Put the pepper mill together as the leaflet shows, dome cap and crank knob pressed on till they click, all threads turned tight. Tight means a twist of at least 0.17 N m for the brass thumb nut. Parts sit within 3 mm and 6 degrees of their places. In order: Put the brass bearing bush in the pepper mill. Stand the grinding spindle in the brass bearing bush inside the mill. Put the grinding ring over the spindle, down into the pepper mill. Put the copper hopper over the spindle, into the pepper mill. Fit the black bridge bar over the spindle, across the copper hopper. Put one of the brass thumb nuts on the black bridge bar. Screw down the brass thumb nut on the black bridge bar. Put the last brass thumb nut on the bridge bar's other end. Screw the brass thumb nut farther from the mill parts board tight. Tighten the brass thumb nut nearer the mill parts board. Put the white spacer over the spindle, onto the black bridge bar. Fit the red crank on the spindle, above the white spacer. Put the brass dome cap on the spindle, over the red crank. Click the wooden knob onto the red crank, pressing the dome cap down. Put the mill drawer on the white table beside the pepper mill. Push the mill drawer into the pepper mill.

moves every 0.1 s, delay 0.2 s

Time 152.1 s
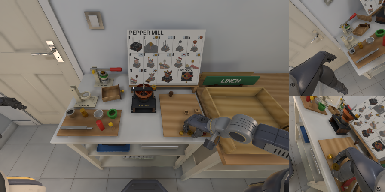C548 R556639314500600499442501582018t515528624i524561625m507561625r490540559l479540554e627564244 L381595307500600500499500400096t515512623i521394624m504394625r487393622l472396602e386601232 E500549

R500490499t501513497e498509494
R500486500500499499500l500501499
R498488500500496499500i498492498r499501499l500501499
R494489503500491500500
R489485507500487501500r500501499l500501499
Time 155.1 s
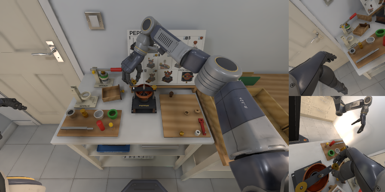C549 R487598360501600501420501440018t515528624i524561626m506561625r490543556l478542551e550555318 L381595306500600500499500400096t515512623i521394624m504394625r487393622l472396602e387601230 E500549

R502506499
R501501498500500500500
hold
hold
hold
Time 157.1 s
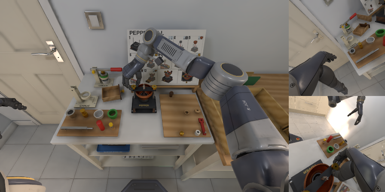C549 R487605360502600500404502473016t514529624i524561626m506560625r490543556l478542551e565559317 L381595306500600500499500400096t515512623i521394624m504394625r487393622l472396602e387601231 E500549

R501498499501546501500e531471490
R501498499500542500500
R501499499500540500500e503460493
R501499498500539500500
R501499498500538500500
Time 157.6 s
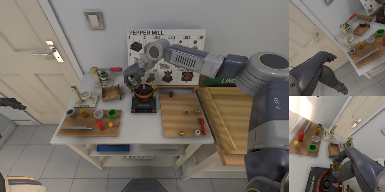C549 R487605361501600499415502553016t514529624i524561626m507560625r490543556l478542551e578545312 L381595306500600500499500400096t515512623i521394624m504394625r487393622l472396602e387601230 E500549

R501499498500539500500e480475498
R500499498500540500500e475489503
R500499498500543500500
R501499499500546499500t507523493i497485495m499489496
R500499499500549499500e453495504
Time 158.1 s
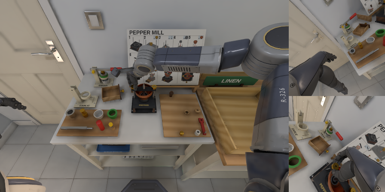C549 R487605361499600498475501597016t513530624i524561626m507561625r490543556l478542551e567533312 L381595306500600500499500400096t515512623i521394624m504394625r487393622l472396602e387601231 E500549

R500499499500550499500
R500499498500550499500e450508502
R500499498500550499500
R500500498500550499500e450518498
R500500499499550500500e451518494
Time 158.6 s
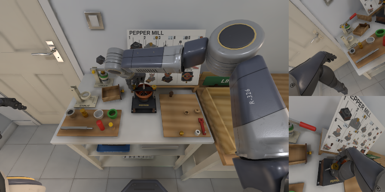C548 R488605361499600499563501578016t515529625i525561626m506559625r490543556l478542551e543535314 L381595307500600500499500400096t515512623i521394624m504394625r487393622l472396602e387601231 E500549

R500499498499542500500i497485494m500492496 L501499499
R500499498500523499500
hold
hold
hold
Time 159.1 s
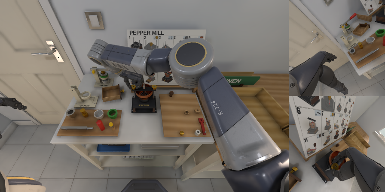C548 R488605361499600500595501531016t515529625i525560626m506560625r490543556l478542551e528541312 L381595307500600500499500400096t515512623i521394624m504394625r487393622l472396602e387601231 E500549

R500499499500499500500t503515496i498491497m500495498
R500499499500494501500t500503500i500498500m500499500
R500499500499476501500t500499500i500501500m500501500
R500499500499458500500t500498500i500502500m500502500e533479503
R500499499500451500500t500497499i500503499m500503499
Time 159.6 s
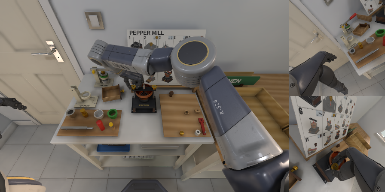C548 R488605361499600500589501546019t515527625i525562626m506561626r490543556l478542551e532539313 L381595307500600500499500400096t515512623i521394624m504394625r487393622l472396602e387601231 E500549

R500499498500450500500t500496499i500506499m500505499r500499501l500499501e543481500
R500499498500449500500i499505500m500505500r500499502l500500503e548494502
R500499498500450501500t500501500m500503500r500498506l500499504
R500499499500450501500r500499504l501497504
R501499499500450501500r500497504l501498505e545510498
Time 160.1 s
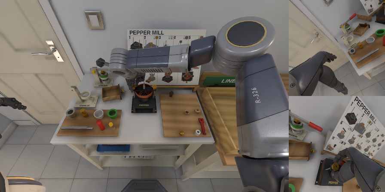C548 R487605361500600498514502599029t515523624i525568626m506567625r490541559l478541554e557532313 L381595307500600500499500400096t515512623i521394624m504394625r487393622l472396602e387601231 E500549

R501499499500454501500r500498503
R500499499500458501500t500501500r500499503
R500499499500460501500l500500502e523525500
R501499500501461500500r500501501
R501499500501461500500r500501501e509541504
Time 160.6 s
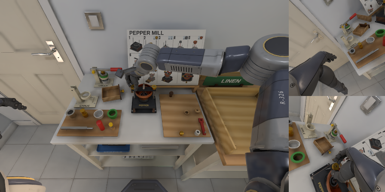C548 R487605360501600498434502575027t515526624i524568626m506567625r490539564l479539559e576541312 L381595306500600500499500400096t515512623i521394624m504394625r487393622l472396602e387601231 E500549

R501500499500459500500r500501501e499551506
R502501499500457500500e486547507
R501501499501454500500
R501501498501451500500
R501500498501452500500
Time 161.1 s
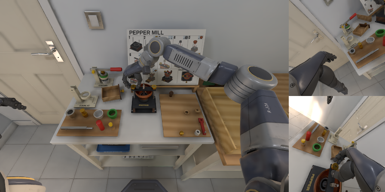C549 R487605361501600499400501506027t515526624i524568626m506567625r490540566l478539560e572562315 L381594306500600500499500400096t515512623i521394624m504394625r487393622l472396602e386600231 E500549

R501499498500456500500
R501499498500463499500
R501499498501478499500
hold
Rt500502500i499499500
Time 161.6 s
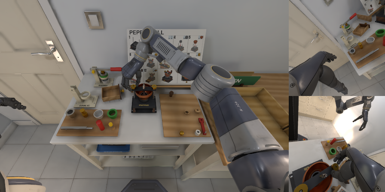C549 R487605360501600500421501439028t515525624i524568626m506567625r490540566l478539560e549561318 L381594306500600500499500400096t515512623i521394624m504394625r487393622l472396602e387600231 E500549

hold
hold
Ri500498500
R501499499500501500500t500505500i500494500m500496501
R501499499500502500500t500501500i500494500
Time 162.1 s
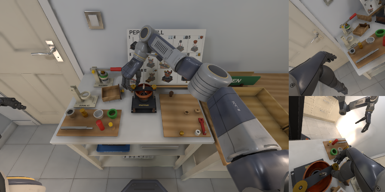C549 R487605360502600501421502438026t515526625i523567626m506567625r490540566l478539560e549561318 L381594306500600500499500400096t515512623i521394624m504394625r487393622l472396602e387600231 E500549

R501499498500503501500i500493500m500495500e504499501
R501500498500504501500i500499499m500494499e507497501
R501500499500509500500m500494499e512501500
R502499499500516500500m500498500
R502499500501529500500t501511498i499493499m500497499l501500499
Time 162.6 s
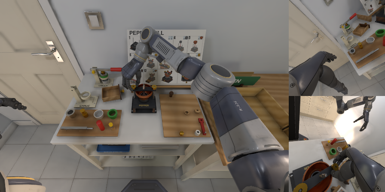C549 R487605360501600500416501446021t515526625i524562625m507561625r490540566l478539560e553561318 L381595306500600500499500400096t515512623i521394624m504394625r487393622l472396602e387601231 E500549

R502500500501542500500t502519495i499489498m499494497r500500497l501500497e549504494
R502499499500548501500t503525492i498486496m499490495
R502499498500548501500r500500497l501500497
R501499498500545500500t505522493r500500497l501500497
R501499498500542500500t506522493e515475495
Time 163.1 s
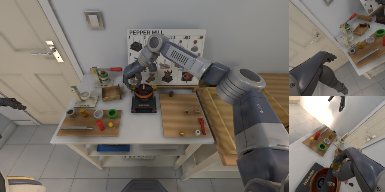C549 R487605361502600500401502517016t512529624i524560626m506560625r490540563l479539557e575562314 L381594306500600500499500400096t515512623i521394624m504394625r487393622l472396602e387601231 E500549

R501499498500541501500r500500497l500500498
R501499498500540500500
R501499498500541500500t507522493r500501497l500500498
R500499498500543500500
R500499498500546499500
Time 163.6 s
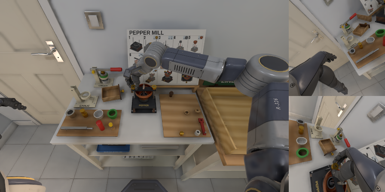C549 R487605361500600498442502582016t513529624i524560626m506560625r491540559l479539554e577548313 L381595306500600500499500400096t515512623i521394624m504394625r487393622l472396602e387601230 E500549

R500499498500548499500i497486494r499501499l500501499
R500499498500548499500e455492506
R500499498500549499500
R500499498500549499500i498486495r500501499l500501499e450502502
R500499498500549499500
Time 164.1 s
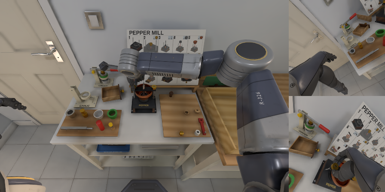C549 R488605361499600498528502596016t514529624i524561625m506560625r490541557l479540552e557544316 L381595306500600500499500400096t515512623i521394624m504394625r487393622l472396602e387601231 E500549

R500499499500549499500
R500499499500549500500e452511493
R500499499500544500500
R500499499500527499500
hold
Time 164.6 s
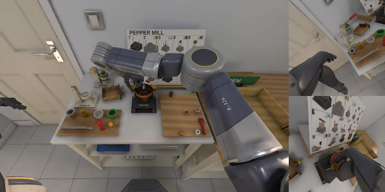C548 R488605361498600500592502539016t514529624i524560625m506560625r490542556l478541551e533548315 L381594307500600500499500400096t515512623i521394624m504394625r487393622l472396602e387601231 E500549

hold
R501499499
Rt507522493i497485495r500501500l500501500
hold
hold
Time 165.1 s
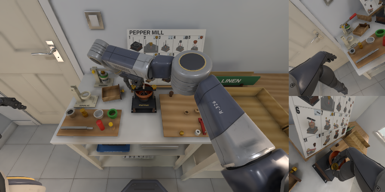C548 R488605361499600500595501531016t514529624i524560626m506560625r490542556l478541551e530549314 L381594307500600500499500400096t515512623i521394624m504394625r487393622l472396602e387600231 E500549

hold
R500499500500498500500t504513497i498492497m500495498
R500499500500494500500t500501500i500499500m500499500
R500499500500477500500t500499500i500501500m500501500
R500499500500458500500t500498500i500502500m500503500e538487507
